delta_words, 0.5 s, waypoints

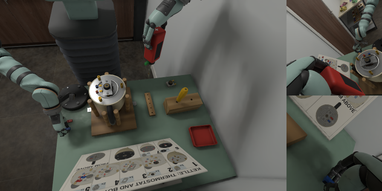R -307 665 183, 1 100 1, 20 1 -98, 8, tips 12 29 104, 18 49 105, 3 50 106. L 54 272 347, 0 100 0, 69 0 72, 36, tips 12 -14 104, 17 -62 105, 4 -63 105. Base. Camera 693, 7 87 50, 100 -8 0

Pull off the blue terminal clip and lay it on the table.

R down 16 away 1 tipaway 0 open 3t500499500i500502500m500502499 L up 1 close 15t503466489i499521493m500513496 B500500500
